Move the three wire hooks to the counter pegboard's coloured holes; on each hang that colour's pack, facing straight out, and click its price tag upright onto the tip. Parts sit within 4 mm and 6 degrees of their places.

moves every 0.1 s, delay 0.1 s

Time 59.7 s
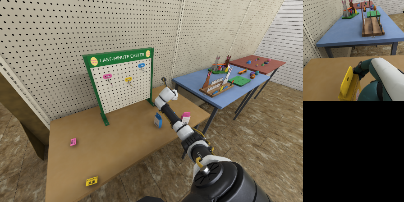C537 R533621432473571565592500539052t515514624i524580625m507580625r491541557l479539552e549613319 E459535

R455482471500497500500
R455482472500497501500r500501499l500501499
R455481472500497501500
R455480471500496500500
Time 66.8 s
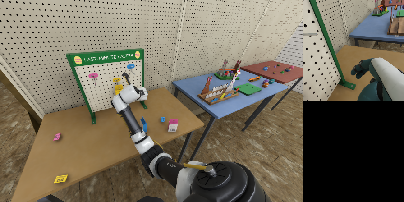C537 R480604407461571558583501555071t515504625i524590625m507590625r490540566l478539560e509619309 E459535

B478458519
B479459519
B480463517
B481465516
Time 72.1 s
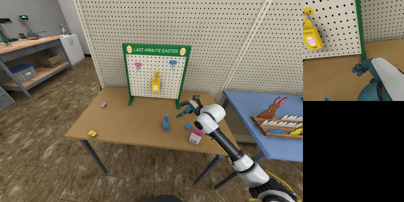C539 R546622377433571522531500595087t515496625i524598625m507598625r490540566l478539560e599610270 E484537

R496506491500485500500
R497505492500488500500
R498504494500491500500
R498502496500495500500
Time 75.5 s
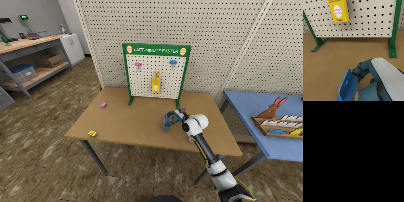C539 R528638376430571508512500599053t515509625i524577626m507577626r490540566l479539559e577626271 E484537

R501461508500518500500t501513499i500493499m499493499r500500497
R501462512500524501500r500500497l501500498
R502463515500528500500l501500498
R502465515500530500500r500500497l500500498
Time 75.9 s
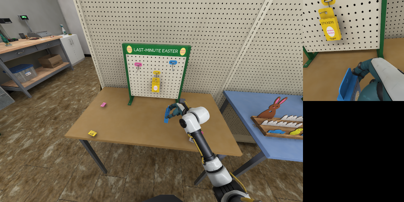C539 R530623381434571527538500593052t515510624i524577625m506577626r490540562l479539556e564629276 E484537

R501465516500530500500r500500497l500500498
R501465517500530500500
R501465517500530499500m500493498r500501498l500501498
R501466516500531499500
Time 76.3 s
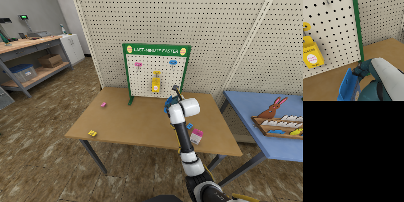C539 R532609388451570551573500569052t515510625i524577625m506577626r491540559l479539554e539627287 E484537

R500465516500531500500
R500465517500530500500r499501498l500501499
R500465517500529499500
R500467516500528499500
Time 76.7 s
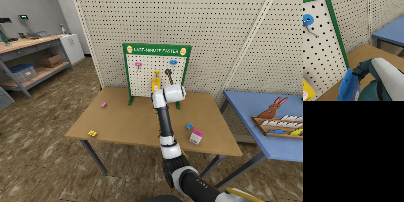C539 R534595396477571567595500532052t515510624i524577625m506576625r490541557l479541552e521615299 E484537

R500469515500526500500r500502499l500501499
R500472514500523500500
R500477514500518500500
R501485519501512500500
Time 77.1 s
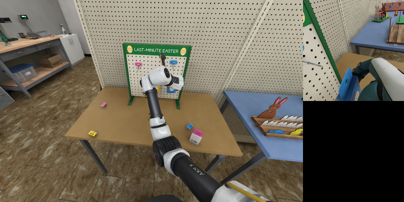C539 R535584403502571571600500498052t515510624i524577625m506576625r490543556l478542551e515600310 E484537

R502492522501506500500
R502497516
R500498505500500500500
hold
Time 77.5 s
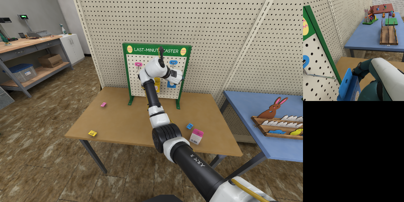C539 R536582410508571570599500489052t515510624i524577625m506576625r490543556l478542551e516594314 E484537

hold
hold
hold
hold
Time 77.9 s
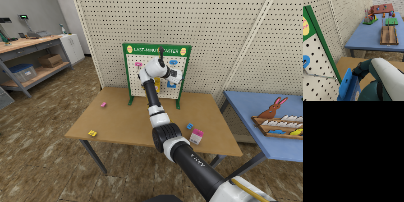C539 R536582410507571570599500489052t515510624i524577625m506576625r490543556l478542551e516594314 E484537

R500498498
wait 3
R501499506
R503499512500501501500
R503499514
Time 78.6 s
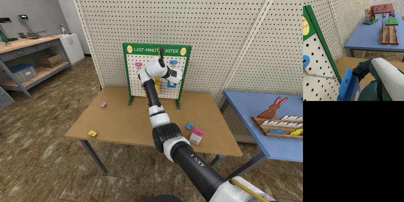C539 R537582412508571570599500489052t515510624i524577625m506576625r490543556l478542551e517593316 E484537

R501499512
R500499512
R500499514
R501499516
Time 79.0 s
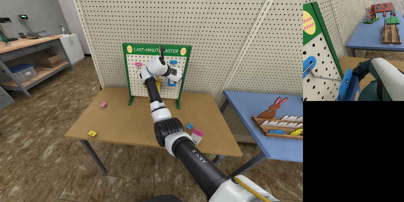C539 R538582418508571570599501488052t515510624i524577625m506576625r490543556l478542551e518588318 E484537

R502500516
R502500513
R500501509t499512499m500494499
R499499504
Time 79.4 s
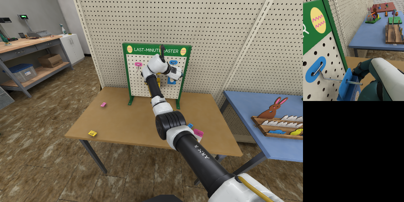C539 R539583424508571570599501488052t515510624i524577625m506576625r490543556l478542551e519582321 E484537

hold
hold
hold
Rt502513499i499494499
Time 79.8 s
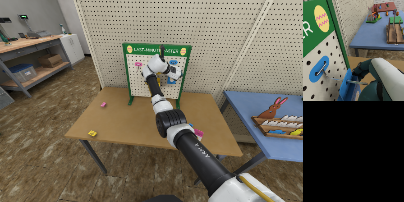C539 R539583425507571570599501489052t513510624i524576625m506577626r490543556l478542551e519581321 E484537

Rt501506500i500497500m500497500
Rt499500500i501500500m500499500
Rt499498500i500502500m500502500
Rt500496500i500504500m500504500
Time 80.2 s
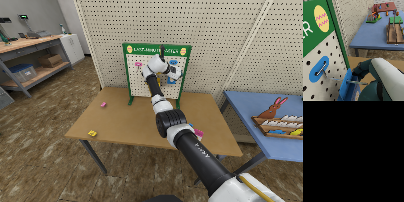C539 R539583425507571570599501489054t513508624i524577626m507578626r490543556l478542551e519581321 E484537

Rt501491500i499514500m500514500r500499502l500499501
Ri500512500r500497503l500500503
Rt501498500m500508500r500498506l500499504
Ri500502500m500502499r500499504l501498506
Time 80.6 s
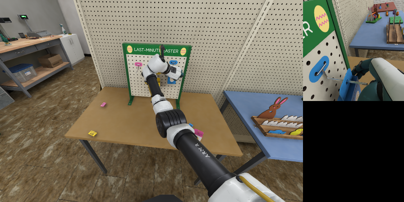C539 R539583425507571570599501489075t514501624i524590626m507591626r490540559l478541553e519581321 E484537

hold
Rr500501504l500499502
R499498495l500500502
R499498490r500500502
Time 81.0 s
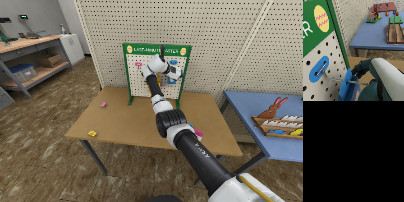C539 R539583425507571570599501488073t515503624i524590626m507591625r490541564l478539558e519582321 E484537

R498498485r500500502
R497498483r500499501
R497498480
R497498476m500499500
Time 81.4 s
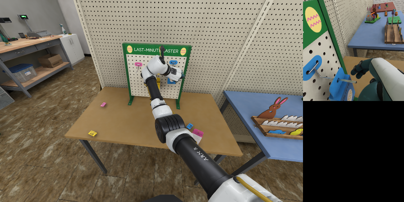C539 R538583419507571570599501489073t515503624i524590626m507591625r490540566l478540559e518588318 E484537

R497498474
R497499475
R498499482
R499499491
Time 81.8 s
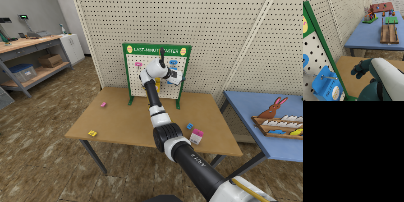C539 R537583410507571570599501489072t515503624i524590626m507590625r490540566l478540559e517596314 E484537

R499498497
hold
hold
R504504494497496499500t500499500i500501500m500502500
R510512488494492497500
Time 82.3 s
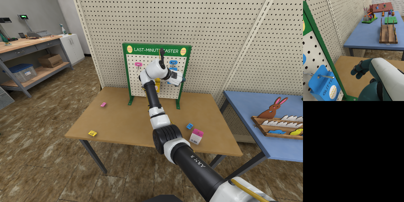C539 R537584409507571570599501489072t515503624i524590626m507590625r490540566l478540559e517597313 E484537

R517522483490489496500
R520528480487486495500
R524533476484483494500
R526537473483481494500
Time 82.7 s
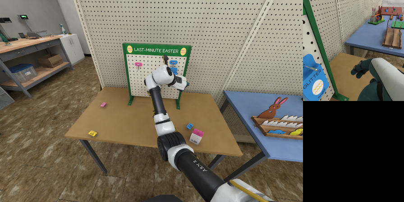C539 R544594402500581559600495507074t515502624i524591626m507592625r490540566l478540559e525608308 E484537

R527539472482480493500
R527540472482479493500
R527540473482479493500
R527540473482480493500
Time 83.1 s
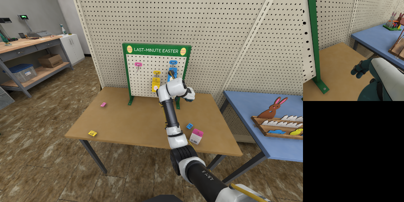C539 R555612390494593536592491537074t515502624i524591626m507592625r490540566l478540559e541619298 E484537

R525538474482481493500
R524538475483482493500
R521535478485484494500
R517533481488487496500
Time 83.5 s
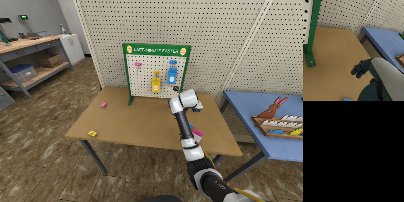C539 R565629379497599510578496562074t515502624i524591626m507592625r490540566l478540559e555625289 E484537

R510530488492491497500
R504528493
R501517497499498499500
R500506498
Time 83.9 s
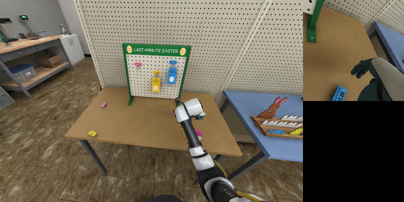C539 R569642374500600500571500571074t515502624i524591626m507592625r490540566l478540559e560627283 E484537

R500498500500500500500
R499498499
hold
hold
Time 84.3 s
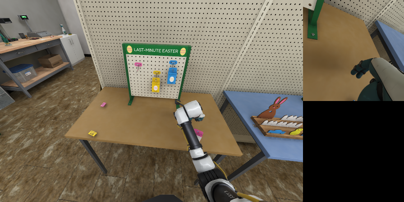C539 R569642374500600500571500571074t515502624i524591626m507592625r490540566l478540559e560627284 E484537

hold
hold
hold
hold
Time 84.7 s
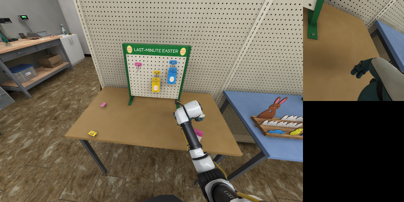C539 R569642374500600500571500571074t515502624i524591626m507592625r490540566l478540559e560627284 E484537

R500496501500496502500t500493500i500507500m500506500
R502495504500492503500
R504493506500487505500
R505492507499484507500
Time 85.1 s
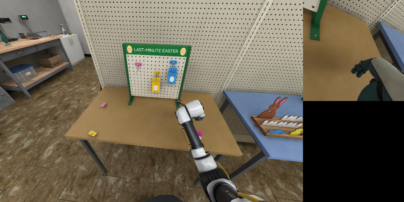C539 R570641376497600500565502576086t514496625i524598626m507597625r490540566l478540559e565625284 E484537

R506489509499480508500
R506488509499477509500
R505488507499475510500
R505487504499474511500
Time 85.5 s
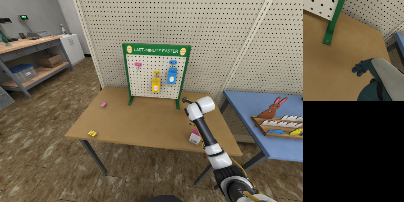C539 R572638379486599495539510591088t515495624i524598626m507597625r490540566l478540559e581617285 E484537

R505487501499474511500
R505487499499474511500
R505487497499474512500
R505487495499474512500
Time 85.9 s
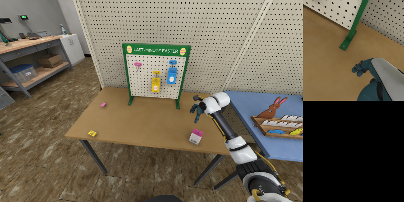C539 R573634380475596486501515599088t515495624i524598626m507597625r490540566l478540559e596604285 E484537

R504487491499474511500
R503487488499473511500
R502487485499473511500
R502488483500475511500
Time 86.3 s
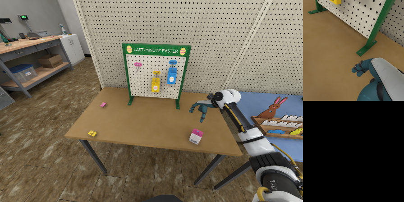C539 R575629376468591473463514592088t515495624i524598626m507597625r490540566l478540559e600596288 E484537

R501488482499477510500
R501489481499478509500
R500491482499480508500
R500492482499483507500
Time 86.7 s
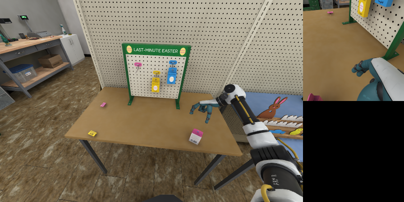C539 R576625368466586462434507574088t515495624i524598626m507597625r490540566l478540559e599593292 E484537

R499493483499486506500
R500493484499487505500
R500494487499489504500
R499495490500492503500
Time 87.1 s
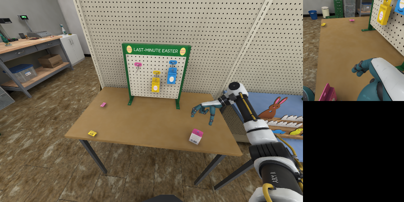C539 R576623362468583454420502559088t515495624i524598626m507597625r490540566l478540559e598592294 E484537

R499496494500496502500
hold
hold
hold
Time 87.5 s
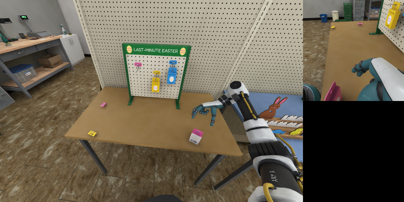C539 R576622360468582452416500555088t515495624i524598626m507597625r490540566l478540559e598592294 E484537

R495510492t500505500i500496500m500495500
R491522485499499500500
R489527481m500495500
R489525482t500504500i500497500m500495500
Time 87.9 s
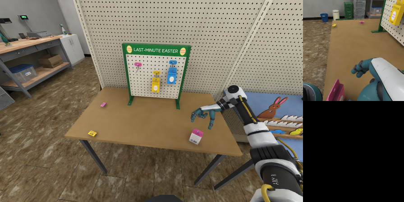C539 R573629356469581451416500554079t515500625i524594626m507593625r490540566l478540559e600594289 E484537

R490523484t500504500i500497500m500495500
R491520486t500504500i500497500m500495500
R492518487t500504500i500497500m500495500
R493516488t500504500i500497500m500495500
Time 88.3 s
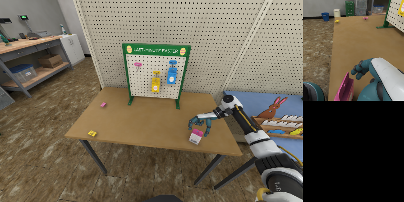C539 R570639350469581451416500554070t515504625i524591626m507587625r490540566l478540559e602597283 E484537

R495510492t500504500i500497500m500495500
Rt500504500i500497500m500495500
Rt500504500i500497500m500495500
Rt500504500i500496500m500495500
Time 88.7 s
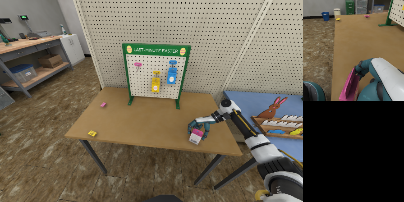C539 R569642348469581451416500554060t515509625i524587626m507581625r490540566l478540559e603598281 E484537

Rt500504500m500495500
Rt500499500i500496500m499500500
Ri500496500m500501500
R499496499i500496500
R499487499i500496500
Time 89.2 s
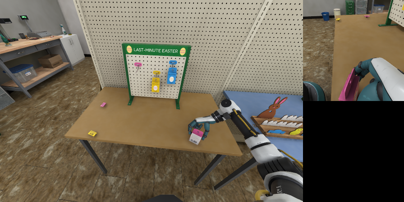C539 R569641349469581451416500554057t515509625i524581626m506580625r490540566l478540559e603598281 E484537

R499477499i500495500
R500473499i500495500
R499477498i500494500
R499486499i500494500
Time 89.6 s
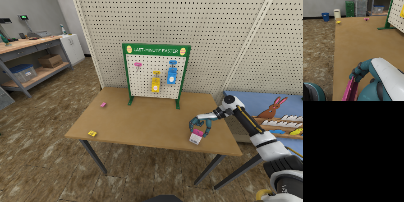C539 R569633349469582451416500554054t515509625i524575626m506580625r490540566l478540559e606593281 E484537

R499494499i500494500
Ri500493500
Ri500493500
Ri500493500
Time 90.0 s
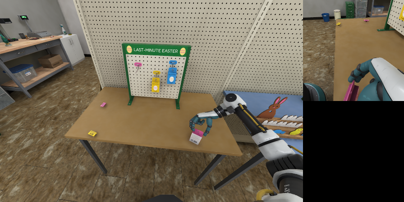C539 R569631349469581451416500554050t515509625i524567626m506580625r490540566l478540559e607592281 E484537

Ri500493500
Ri500493500
Ri500493500
Ri500493500 B501502499
